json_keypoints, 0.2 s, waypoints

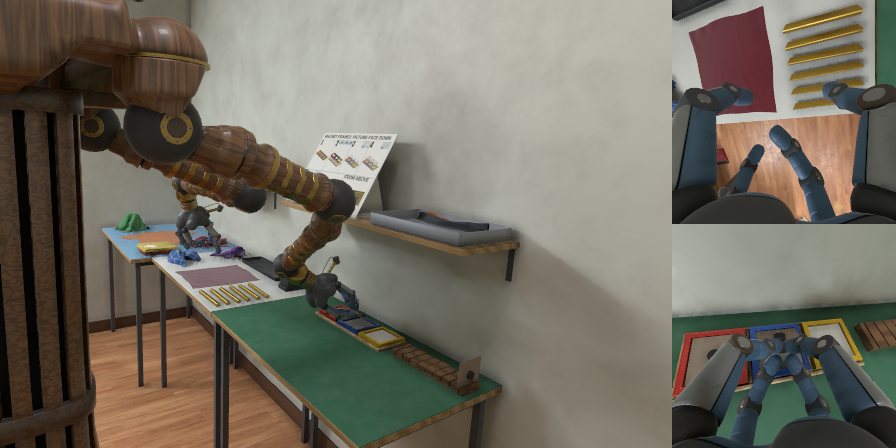R 808 23 74, 76 -31 -58, -62 -62 -48, 13, tips 0 -17 178, 16 0 178, 0 16 177, -17 0 177. L 543 629 195, 30 17 -94, 49 -87 0, 123, tips 0 83 179, 70 0 179, 0 -60 179, 13 0 156. Base. Camera -209 -1042 627, 65 74 -17, 76 -65 5
{"right": {"points": [717.7, 60.4, 143.5, 818.7, 33.3, 82.2, 798.1, 12.7, 66.4], "thumb": [0.0, -16.6, 177.6], "index": [16.4, -0.5, 177.8], "middle": [-0.2, 16.1, 177.4], "ring": [-17.3, -0.1, 177.2]}, "left": {"points": [506.9, 609.3, 307.3, 577.8, 567.2, 194.6, 507.7, 691.7, 194.5], "thumb": [0.0, 82.6, 179.1], "index": [69.7, 0.2, 178.7], "middle": [-0.2, -59.9, 179.2], "ring": [13.0, 0.0, 156.2]}, "base": [0.0, 0.0, 0.000]}

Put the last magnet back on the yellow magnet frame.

{"right": {"points": [714.4, 61.2, 139.4, 815.3, 34.1, 78.1, 794.8, 13.5, 62.3], "thumb": [0.0, -16.4, 177.7], "index": [16.5, -0.3, 177.6], "middle": [0.0, 15.9, 177.4], "ring": [-17.0, -0.4, 177.1]}, "left": {"points": [507.0, 609.4, 307.1, 578.0, 567.3, 194.4, 507.8, 691.9, 194.4], "thumb": [0.0, 82.6, 179.2], "index": [69.8, 0.2, 178.6], "middle": [-0.2, -59.7, 179.2], "ring": [13.2, 0.0, 155.9]}, "base": [0.1, 0.1, 0.000]}
